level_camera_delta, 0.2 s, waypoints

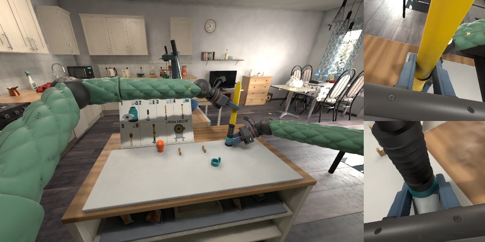R 262 425 667, -85 50 16, 19 0 98, 39. L 268 225 667, 87 47 15, 17 0 -99, 26. Camera 465, 0 41 91, 100 0 0

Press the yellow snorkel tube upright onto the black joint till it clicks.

R500501500500500500462 L500506500500500500474
